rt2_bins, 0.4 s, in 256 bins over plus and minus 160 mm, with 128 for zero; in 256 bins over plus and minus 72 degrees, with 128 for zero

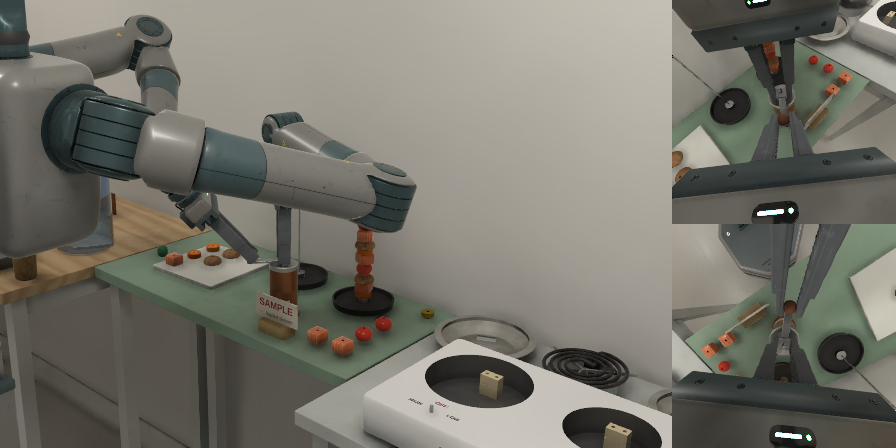R 525 -157 132, 0 0 -100, 66 75 0, 21. L 474 -112 138, 51 -44 -74, -65 -76 0, 19. Camera -659 -1256 746, 73 60 -32, 64 -77 2

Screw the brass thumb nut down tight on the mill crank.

0 128 128 128 128 128 128 182 128 128 128 128 128 128 255
